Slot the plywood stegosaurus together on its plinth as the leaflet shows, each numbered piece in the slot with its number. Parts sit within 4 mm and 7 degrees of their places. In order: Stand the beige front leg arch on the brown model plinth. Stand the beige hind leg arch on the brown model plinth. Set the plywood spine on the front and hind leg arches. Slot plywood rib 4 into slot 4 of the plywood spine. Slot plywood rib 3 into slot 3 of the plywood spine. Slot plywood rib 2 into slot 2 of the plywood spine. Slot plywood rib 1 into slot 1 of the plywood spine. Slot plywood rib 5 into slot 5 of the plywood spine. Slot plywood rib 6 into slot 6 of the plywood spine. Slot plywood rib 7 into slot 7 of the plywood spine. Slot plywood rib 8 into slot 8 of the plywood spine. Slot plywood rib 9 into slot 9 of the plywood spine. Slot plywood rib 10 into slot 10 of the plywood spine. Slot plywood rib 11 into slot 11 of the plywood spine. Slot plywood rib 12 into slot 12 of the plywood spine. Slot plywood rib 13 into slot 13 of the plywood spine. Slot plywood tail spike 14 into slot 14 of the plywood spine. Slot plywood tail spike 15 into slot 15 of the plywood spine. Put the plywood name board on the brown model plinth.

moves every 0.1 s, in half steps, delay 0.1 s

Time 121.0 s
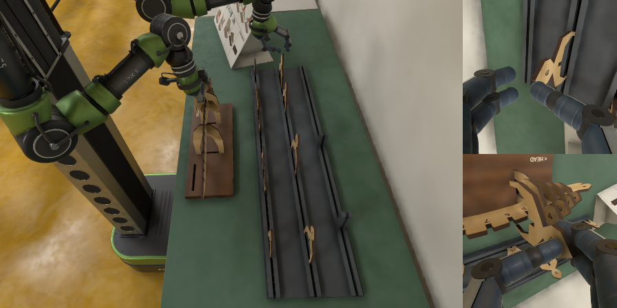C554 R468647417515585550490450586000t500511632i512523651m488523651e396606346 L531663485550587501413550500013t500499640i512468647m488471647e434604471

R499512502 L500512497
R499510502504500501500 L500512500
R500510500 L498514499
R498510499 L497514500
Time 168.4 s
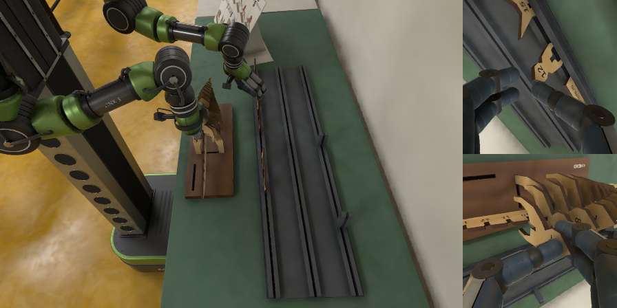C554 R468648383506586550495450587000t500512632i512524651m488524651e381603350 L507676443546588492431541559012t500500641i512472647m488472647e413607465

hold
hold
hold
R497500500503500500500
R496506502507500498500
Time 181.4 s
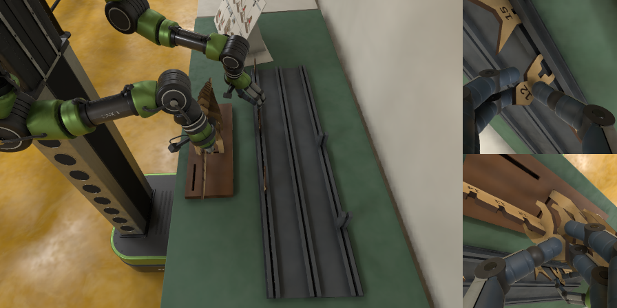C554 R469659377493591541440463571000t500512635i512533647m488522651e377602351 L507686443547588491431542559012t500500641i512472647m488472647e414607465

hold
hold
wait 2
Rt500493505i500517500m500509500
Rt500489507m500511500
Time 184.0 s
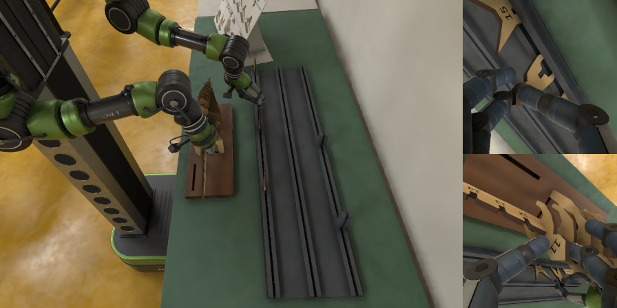C554 R469659377493591541440463571023t500501641i512552647m488529647e377602352 L507686443547588491431542559000t500488632i512468647m488479650e414607465

hold
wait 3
R497484500 L497486500
R498466499 L497470500
R500444500 L497450500
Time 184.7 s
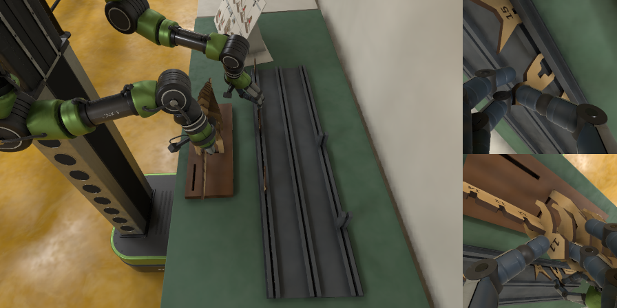C554 R469658377493591541440463571023t500501641i512552647m488529647e377602352 L507685443547588491431542559000t500487631i512468647m488479650e414607465

R500432497500504500500 L496436499500498500500
R502436484504516501500 L480428493498490499500
R503448467507530500500 L463428479496478499500
R506468449512546501500 L452432461493466500500
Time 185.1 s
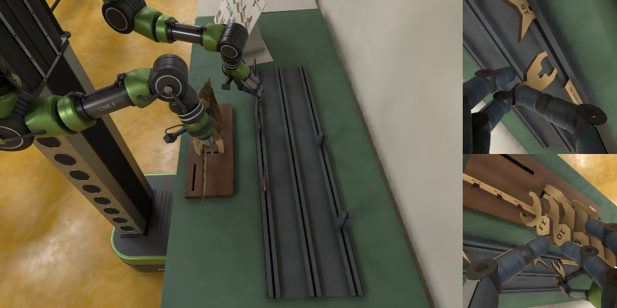C554 R470647374496590543445462575023t500501641i512552647m488529647e378603353 L505673442547588493429543555000t500487631i512468647m488479650e411607466

R507482435513558503500 L451436442488456499500
R511494423516566502500 L457442422484448498500
R513502414516570502500 L464448405482442497500
R515510408516572502500 L470452391484438495500
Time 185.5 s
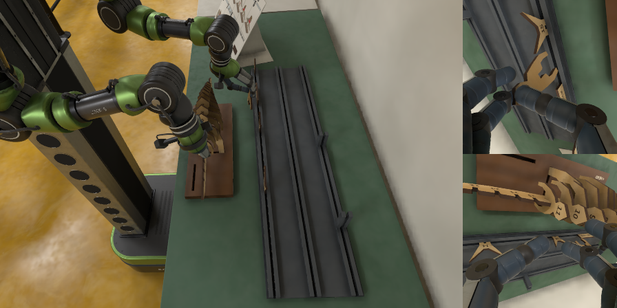C554 R472645365510587549470456584023t500501641i512552647m488529647e377602358 L498664432549587499419547534000t500486631i512468647m488479650e408607467

R513514404516572502500 L474454379484436495500
R514518403516572502500 L473456371487436497500
R514520400516572502500 L469456366487436500500
R512522399513572503500 L464458362492434504500
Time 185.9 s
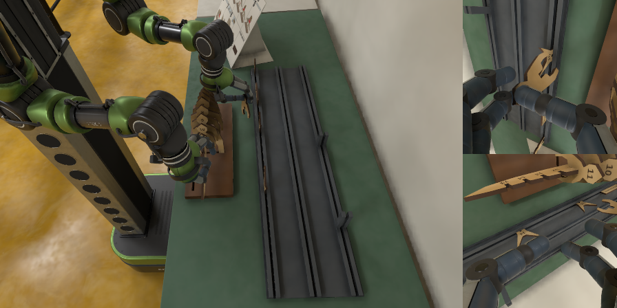C554 R476648347531581549511446583023t500501641i512552647m488529647e381603368 L494656410550586512414550495000t500486631i512468647m488480650e416607460

R512524399513572503500 L460458361494434505500
R511526400513572503500 L455460365496436509500
R511526400513572503500 L448462370497436510500
R511524403513572503500 L443466381500438513500
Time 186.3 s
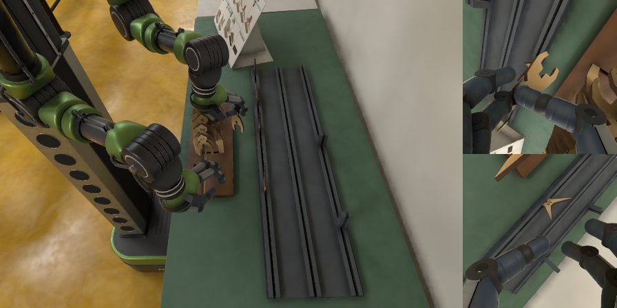C554 R479651332547578541540440570023t500501641i512552647m488529647e387604370 L488650391541588525419547467000t500486630i512468647m488480650e423604450

R510524404513572503500 L437470391502440514500
R509524409513572503500 L430474411503442515500
R510524414512572504500 L425480433506446515500
R509522422512572504500 L427492457506454515500
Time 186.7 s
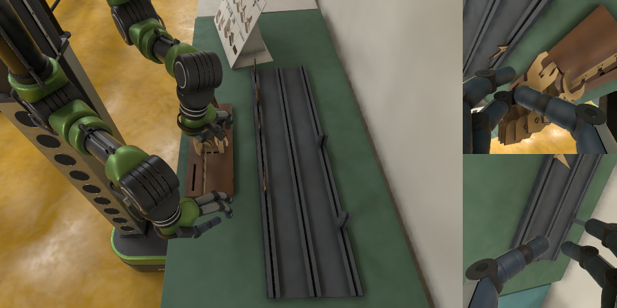C554 R481656315559576525564436543023t500501641i512552647m488529647e395606368 L478646373523589539431543441000t500486630i512468647m488480650e429599435

R509518426512570504500 L434502477507462513500
R507516438512562501500 L455518493506474509500
R506512449509552502500 L474530501
R503508467506534502500 L489528504
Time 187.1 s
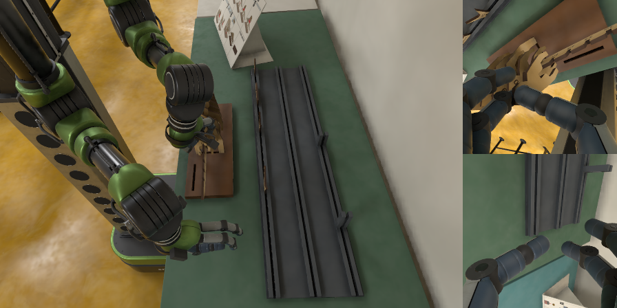C554 R483660302564576505576435508023t500501641i512552647m488529647e401607363 L467647369508589546442541430000t500486630i512468647m488480650e429597430

hold
hold
R499498502500502500500
hold
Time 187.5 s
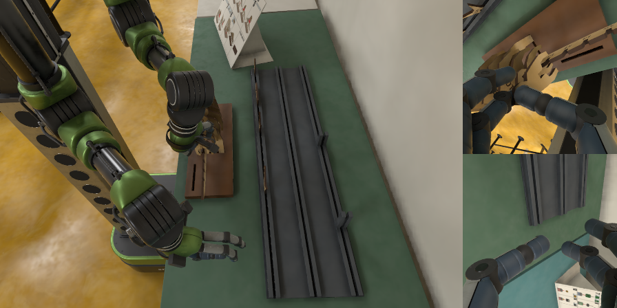C554 R484660299564577501577436501023t500501641i512552647m488529647e402607362 L467650369507589546442541429000t500486630i512468647m488480650e429597431

hold
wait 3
L498498503
Lt500505505
Lt500509508
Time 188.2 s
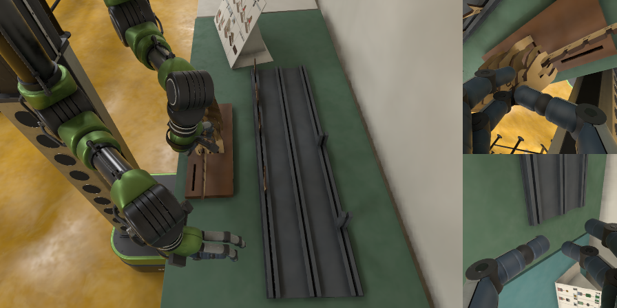C554 R484660299564577501577436501023t500501641i512552647m488529647e402607362 L467650369507589546442541429000t500486630i512468647m488479650e429597431

Lt500512510
Lt500511508
Lt500504503
Lt500494496
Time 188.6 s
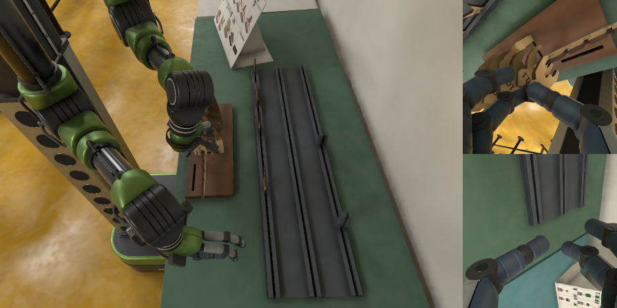C554 R484660299564577501577436501023t500501641i512552647m488529647e402607362 L467650370507589546442541429005t500498640i512468647m488484649e429597431

L499500504496500499500
L502502507491502496500
L504502511488504493500
L504506511488504493500t500497498m500507498
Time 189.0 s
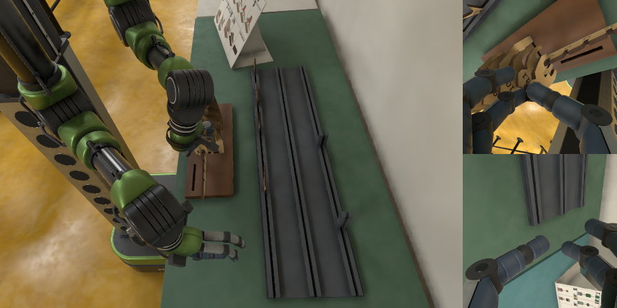C554 R484660299564577501577436501023t500501641i512552647m488529647e402607362 L467650370508589544442540429003t500496639i512468647m488484649e429598432

L501508508
L501512506
L499514502
R499498502 L499514502
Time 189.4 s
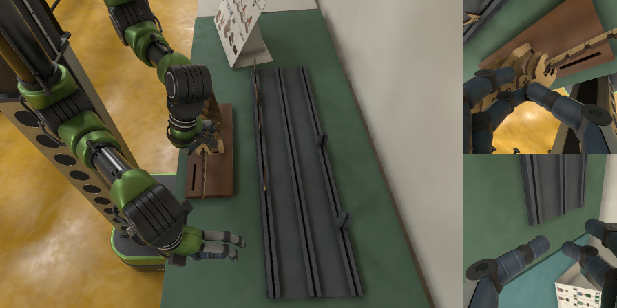C554 R484660300564577501577436501023t500501641i512552647m488529647e402607362 L468651371511591539442538428003t500496638i512468647m488484649e427600435

L498514503
L498514503
L498514503
L499514502
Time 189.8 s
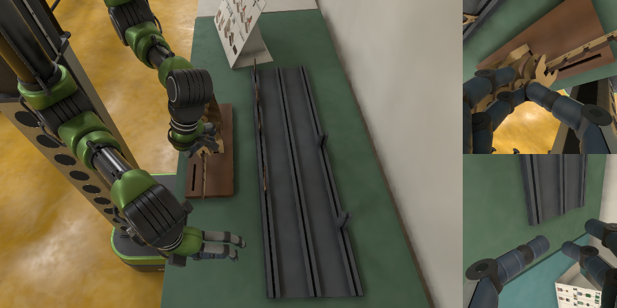C554 R484660299564577501577436501023t500501641i512552647m488529647e402607362 L468654371511591539442538428003t500496638i512468647m488484649e427600435

L499514502
L499514502
L499514502
L499512502
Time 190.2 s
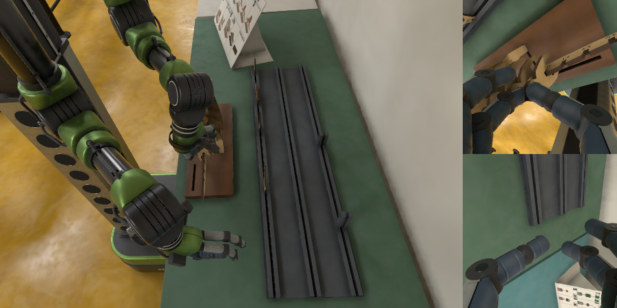C554 R484660300564577501577436501023t500501641i512552647m488529647e402607362 L468657371511591539442538428003t500496638i512468647m488484649e427600435

L499512502
L498514503
L496512502
hold
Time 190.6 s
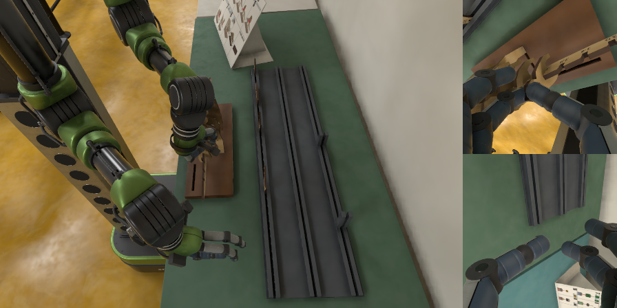C554 R484660299564577501577436501023t500501641i512552647m488529647e402607362 L468659371511591539442538428003t500496638i512468647m488484649e427600435

hold
L499500502
hold
hold
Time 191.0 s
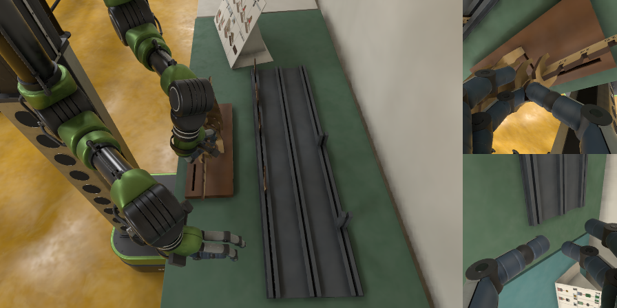C554 R484660299564577501577436501023t500501641i512552647m488529647e402607362 L468660371511591539442538428003t500496638i512468647m488484649e427600435

hold
hold
L498500503
hold
hold
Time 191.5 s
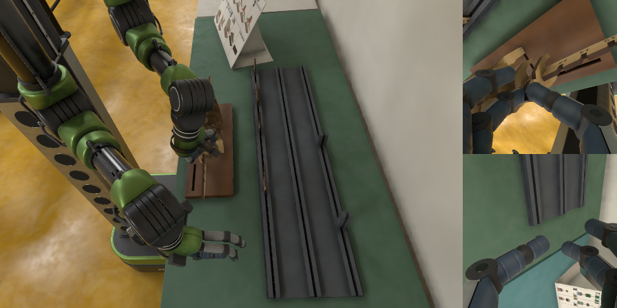C554 R484660299564577501577436501023t500501641i512552647m488529647e402607362 L468660371511591539442538428003t500496638i512468647m488483649e427600435

L498500503
Lt500504502m500491500
Lt500506504m500490500
Lt500509505
Lt500504503m500491500
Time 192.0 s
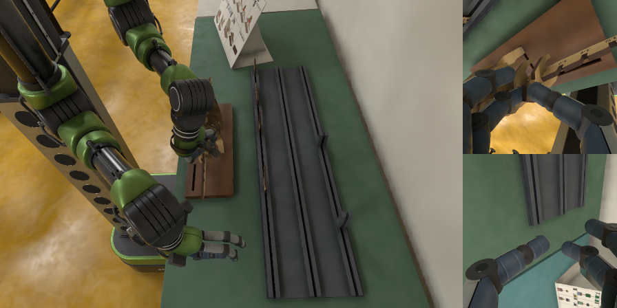C554 R484660299564577501577436501023t500501641i512552647m488529647e402607362 L468660371511591539442538428010t500499641i512468647m488477649e427600436

Lt500499500m500496499
Lt500496498m500499498
hold
hold
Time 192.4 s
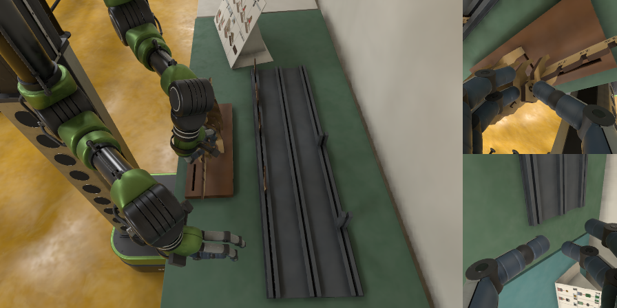C554 R484660299564577501577436501023t500501641i512552647m488529647e402607362 L468660371511591539442538428014t500501642i512468647m488472649e427600436

Lm500500499
hold
hold
L499482502
L497466500m500499500
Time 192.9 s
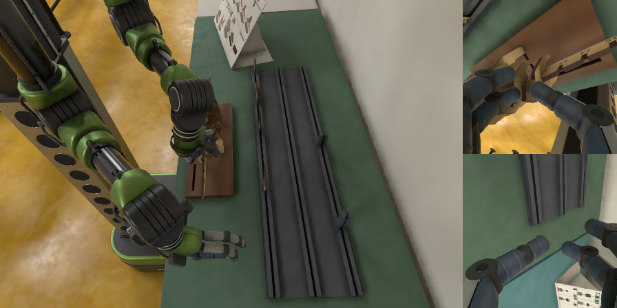C554 R484660299564577501577436501023t500501641i512552647m488529647e402607362 L468660371511591539442538428012t500499641i512468647m488473647e427600436

L497444500
L497430508500502497500
L501428531498508493500
L508436562496516489500
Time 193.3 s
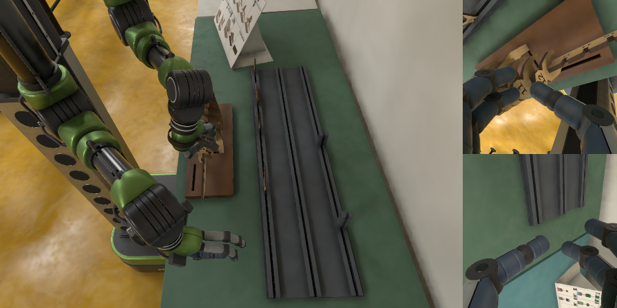C554 R484660299564577501577436501023t500501641i512552647m488529647e402607362 L468652371512591539442538428012t500499641i512468647m488472647e427600436

L514448597492526484500
L519456623492532481500
L524466644493538477500
L528476655493542477500
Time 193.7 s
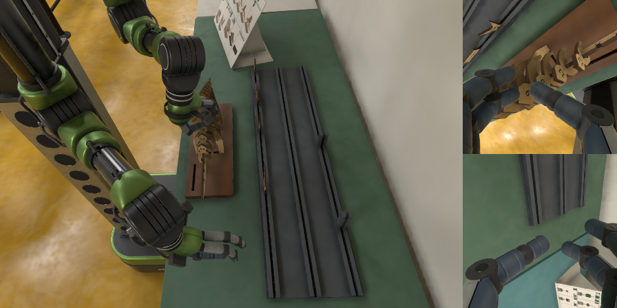C554 R484660299564577501577436501023t500501641i512552647m488529647e402607362 L471643383523592532437540434012t500499641i512468647m488472647e421604447

L530486661494546475500
L532496663497546478500
L535506662500548480500
L537516662504548485500
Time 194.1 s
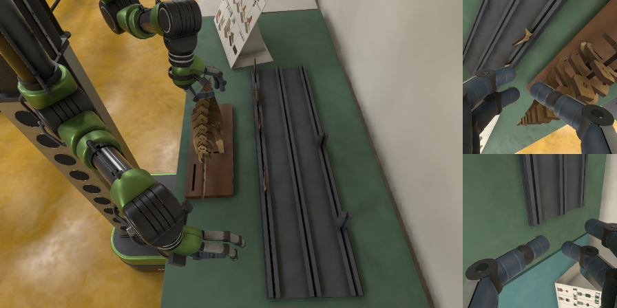C554 R484660300564577501577436501023t500501641i512552647m488529647e402607362 L476640409542589520428546448012t500499641i512468647m488472647e408607466

L540528659507548488500
L541536654512548491500
L543544651515548494500
L546548651518550496500
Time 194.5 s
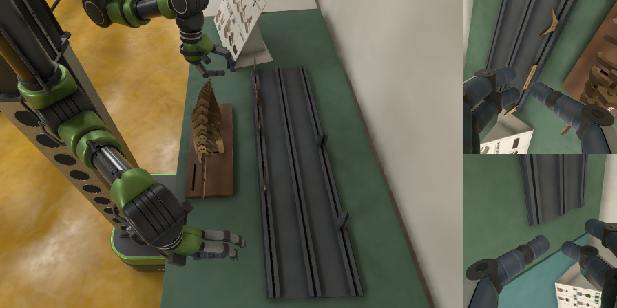C554 R484660300564577501577436501023t500501641i512552647m488529647e402607362 L483643435552585508420552470012t500499641i512468647m488472647e394606474

L546552651520550500500
L546556651523552503500
L547558649524552505500
L547560649524552505500
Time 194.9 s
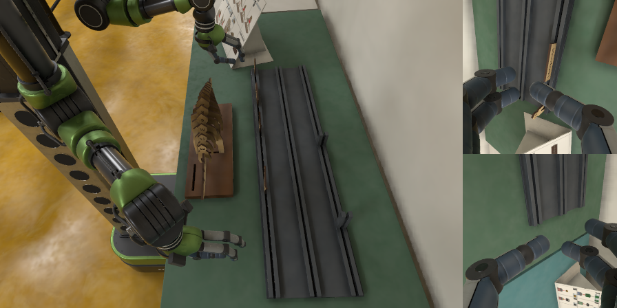C554 R484660300564577501577436501023t500501641i512552647m488529647e402607362 L491651459555584500416555499012t500499641i512468647m488472647e391606469

L547562646524552505500
L545562642524552505500
L542562636524550505500
L540562626521546506500
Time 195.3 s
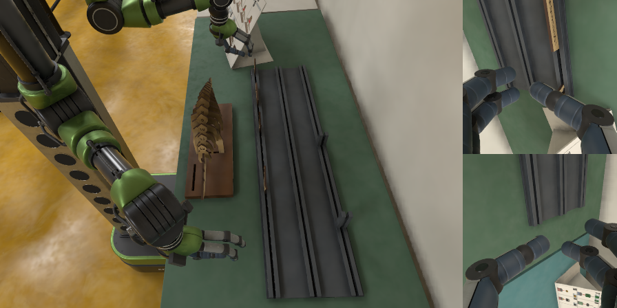C554 R484660300564577501577436501023t500501641i512552647m488529647e402607362 L499661482552585494419551531012t500499641i512468647m488472647e399607466

L535560610519540505500
L528558589516534505500
L518556559513522503500
L509550532507512500500
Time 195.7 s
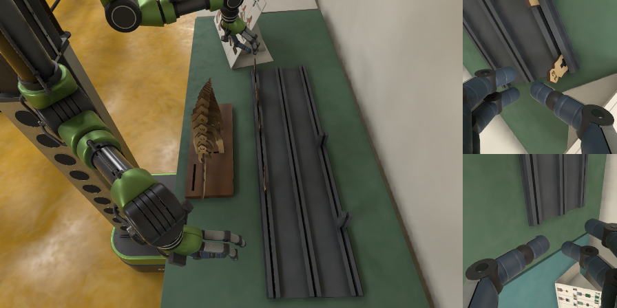C554 R484660300564577501577436501023t500501641i512552647m488529647e402607362 L506672502547588491430544556012t500499641i512468647m488472647e412607469

L502534511
hold
hold
L497502500
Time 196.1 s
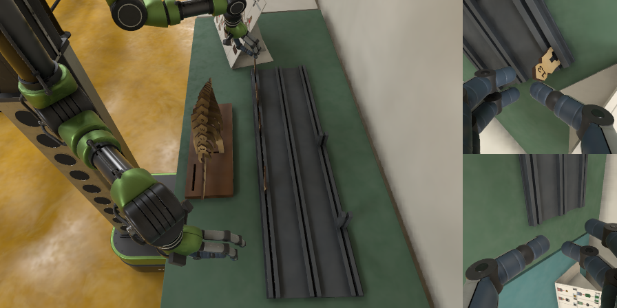C554 R484660300564577501577436501023t500501641i512552647m488529647e402607362 L506678505547588491432542559012t500499641i512468647m488472647e413607469

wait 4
L498498499
hold
hold
L500506497
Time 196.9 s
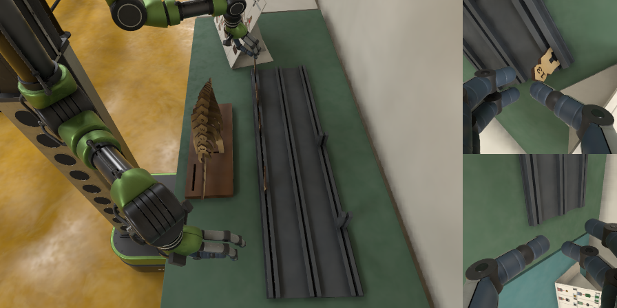C554 R484660300564577501577436501023t500501641i512552647m488529647e402607362 L506678505547588491431542559012t500499641i512468647m488472647e413607469

L500514497501500498500
L500530497
L500540500
L498544499
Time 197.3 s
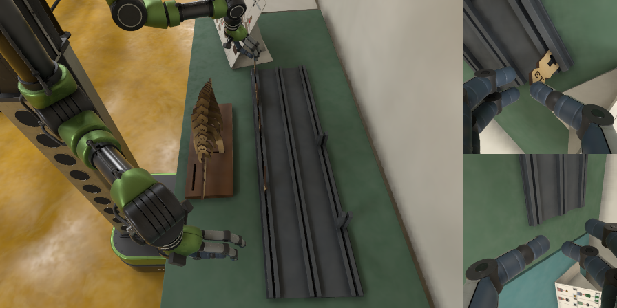C554 R484660300564577501577436501023t500501641i512552647m488529647e402607362 L506681504547588492432542559012t500499641i512468647m488472647e413607469

L498538499
L498526499
hold
hold
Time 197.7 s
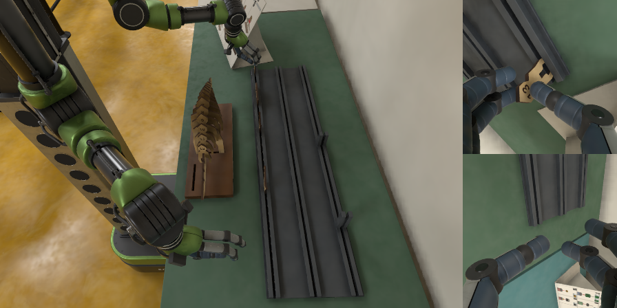C554 R484660300564577501577436501023t500501641i512552647m488529647e402607362 L507687504547588492432542559012t500499641i512468647m488472647e414607470

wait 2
Lt500491493m500508501
Lm500507502
Lm500508501
Lm500510500
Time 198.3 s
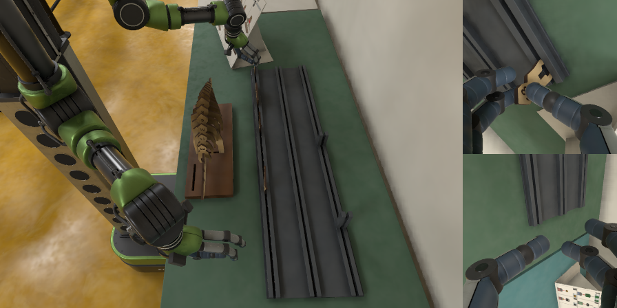C554 R484660300564577501577436501023t500501641i512552647m488529647e402607362 L507688504547588492432542559004t500493636i512468647m488476648e414607470

Lt500497498m500511499
Lt500495498m500511499
Lt500494498m500512498
Lt500492497
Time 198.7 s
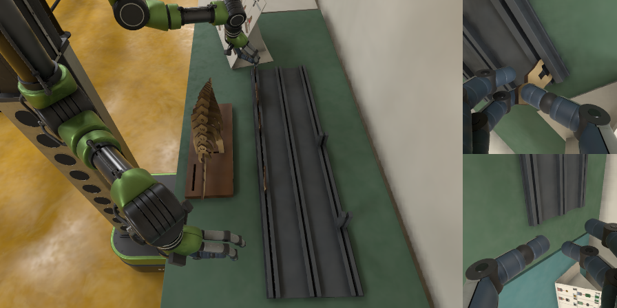C554 R484660300564577501577436501023t500501641i512552647m488529647e402607362 L507687504547588492432542559000t500491635i512468647m488480650e414607470

Lt500492495
Lt500492494
hold
hold
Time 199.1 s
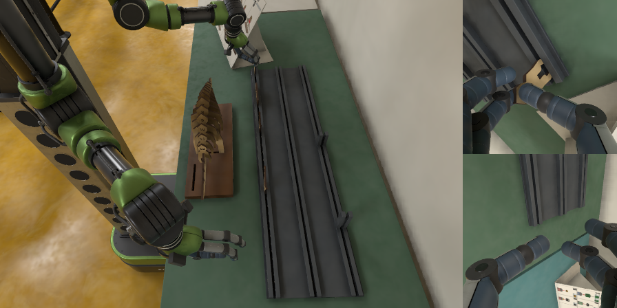C554 R484660300564577501577436501023t500501641i512552647m488529647e402607362 L506688504547588492432542559000t500489635i512468647m488478651e414607470

hold
hold
L499486502
L499470502
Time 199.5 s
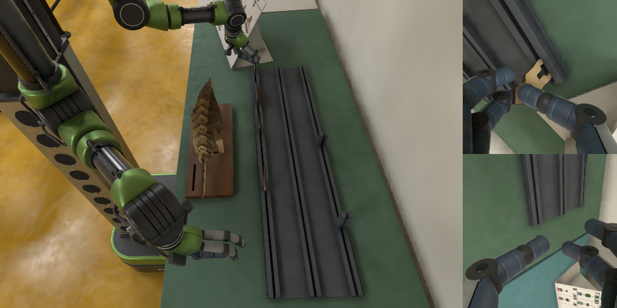C554 R484660300564577501577436501023t500501641i512552647m488529647e402607362 L507687504547588492432542559000t500488634i512468647m488478651e415607470

L497450500
L496436495500498500500
L493432472498492499500
L489436442496486499500
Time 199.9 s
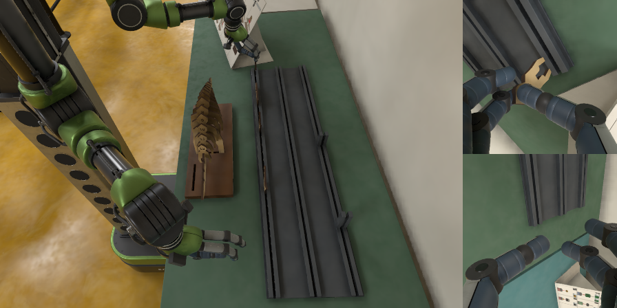C554 R484660300564577501577436501023t500501641i512552647m488529647e402607362 L507679504547588492431542559000t500488634i512468647m488478651e413607469

L485444408494476498500
L480450384494470498500
L478456365492464497500
L474460352491460496500
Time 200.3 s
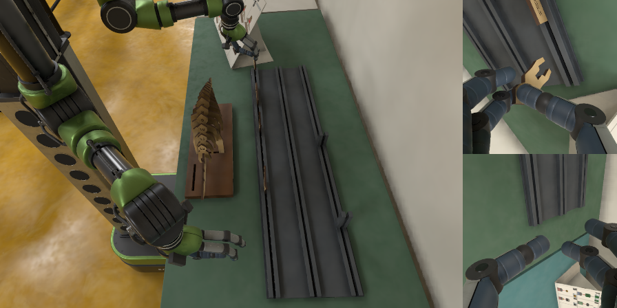C554 R484660300564577501577436501023t500501641i512552647m488529647e402607362 L505670489549587497424544548000t500488634i512468647m488478651e407607467

L472464345488458496500
L473466341488456496500
L471468340488454496500
L473470338488452496500
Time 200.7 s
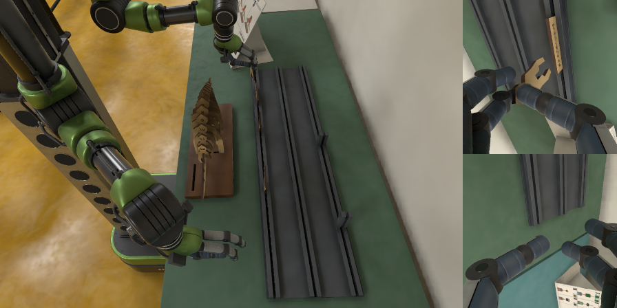C554 R484660300564577501577436501023t500501641i512552647m488529647e402607362 L501664464551586505416548526000t500488634i512468647m488478651e402607468

L473472338490450497500
L471472337490450497500
L471472337490450500500
L468472337490450500500
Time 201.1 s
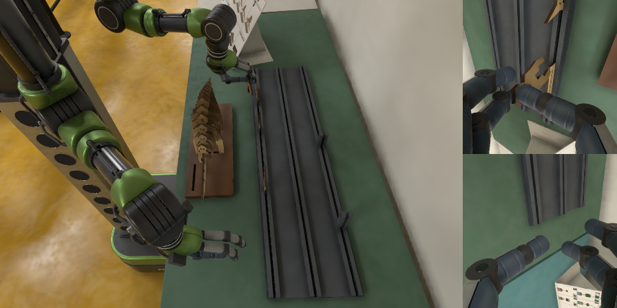C554 R484660300564577501577436501023t500501641i512552647m488529647e402607362 L496659434550585517414551496000t500487633i512468647m488478651e408607467

L468470337490450503500
L468468337492450504500
L467466336495450506500
L464466336497450508500
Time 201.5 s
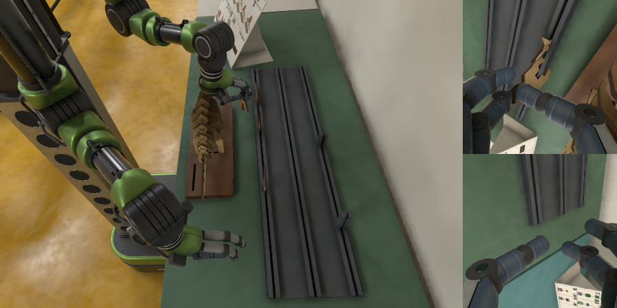C554 R484660300564577501577436501023t500501641i512552647m488529647e402607362 L492654411544586526418550473000t500487633i512468647m488478651e416607460

L460466338496452509500
L456468343497452510500
L450470351499454512500
L443474364499454512500
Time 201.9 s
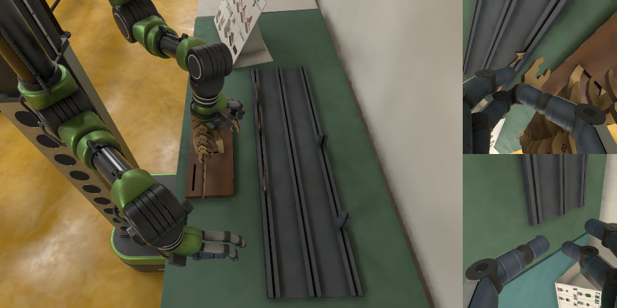C554 R484660299564577501577436501023t500501641i512552647m488529647e402607362 L486649385531588536426546451000t500487633i512468647m488478651e427602443

L435480385502458511500
L428490407503460512500
L424502435503466512500
L426514459503472512500
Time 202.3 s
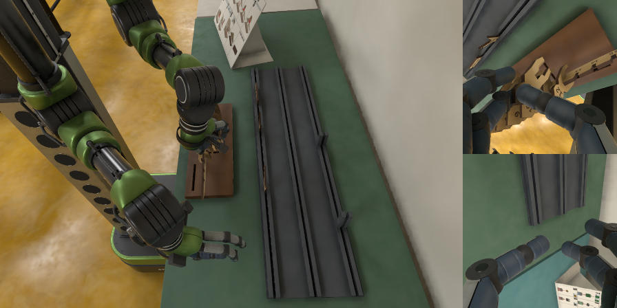C554 R484660299564577501577436501023t500501641i512552647m488529647e402607362 L475647366515589544437543435000t500487633i512468647m488478651e432595428

L446526482502482507500
L470534497502490504500
L488528503
hold
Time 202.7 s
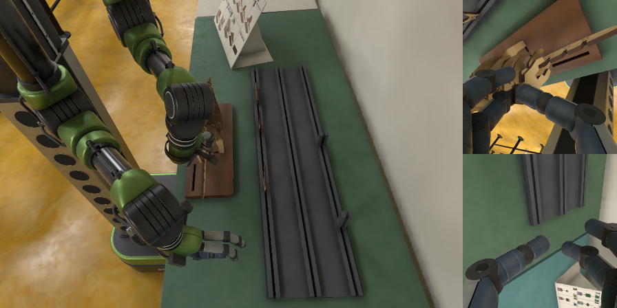C554 R484660300564577501577436501023t500501641i512552647m488529647e402607362 L467652362507588547442542430000t500487633i512468647m488478651e431594424

hold
hold
hold
hold
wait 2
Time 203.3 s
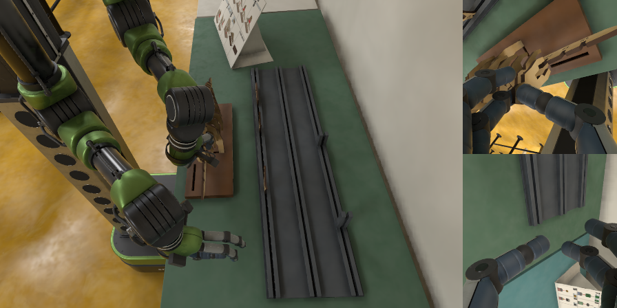C554 R484660299564577501577436501023t500501641i512552647m488529647e402607362 L467652362507588546442541430000t500487633i512468647m488478651e431594424

L499498504
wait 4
L498502503497500500500
L498508506494500501500
L497512508
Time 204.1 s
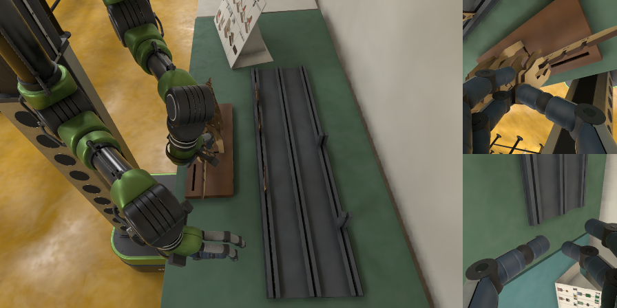C554 R484660299564577501577436501023t500501641i512552647m488529647e402607362 L467653363507589546442541429000t500487633i512468647m488478651e431594425

L498512506
L498512503
L498512503498500499500
L499514502
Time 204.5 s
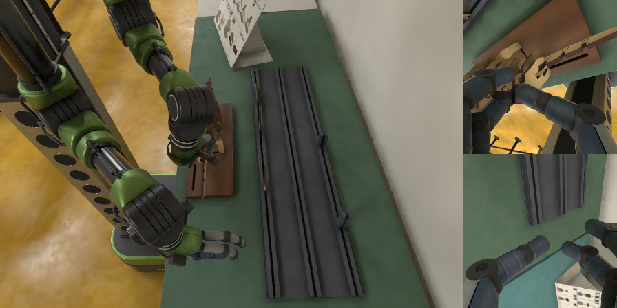C554 R484660300564577501577436501023t500501641i512552647m488529647e402607362 L467655363506589544442539429000t500487633i512468647m488478651e431595426

L498514503
L498514503
L498514503
L499514502
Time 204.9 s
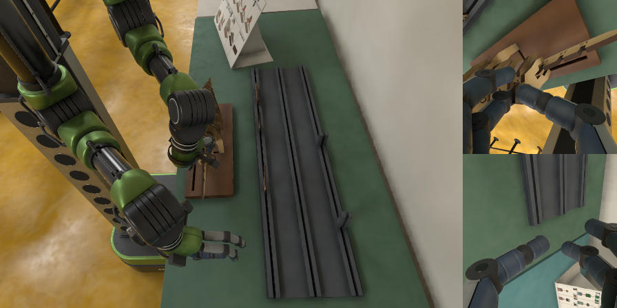C554 R484660299564577501577436501023t500501641i512552647m488529647e402607362 L467657363507590544442539428000t500487633i512468647m488478651e430595426

L499514502
L499514502
L499514502
L497512500
